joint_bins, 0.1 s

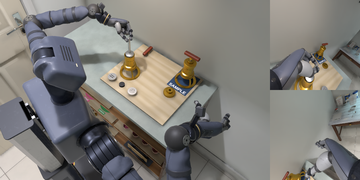R joints 12 71 29 142 -119 85 -50, 456 -331 352, 75 56 -36, 51 -83 -22, 96, tips 15 -12 123, 21 106 124, 4 106 125, -13 107 122, -28 104 102. L joints 103 83 -95 113 127 -41 31, 489 232 273, -9 -82 -57, -99 11 0, 0, tips 15 -36 124, 16 -58 125, 7 -45 63, -11 -43 56, -22 -42 51. Torso joints 669. Base. Camera -1 -492 1030, 35 47 -81, 80 -59 0

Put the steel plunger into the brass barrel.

128 128 128 128 128 128 128 255 128 128 128 128 128 128 128 128 128 128 128 128 128 128 128 126 128 127 129 128 130 127 0 128 128 128 128 128 128 128 128 128 128 128 128 128 128 128 128 128 128 128
